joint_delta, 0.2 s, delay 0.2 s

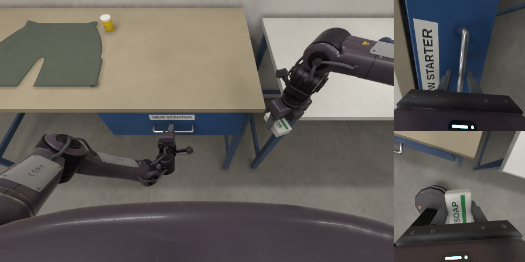R joints 96 55 -110 103 -74 -1 117, 462 -273 286, 0 0 -100, 34 -94 0, 52. L joints 47 20 -128 65 45 -51 2, 550 114 77, 91 0 -42, -42 0 -91, 37. Torso joints 817. Base. Head 0 60. Camera 122 -1 831, 49 0 -87, 0 -100 0

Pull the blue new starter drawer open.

R500500500500499500500488 L499498506491489507506463 B500500500 E500500
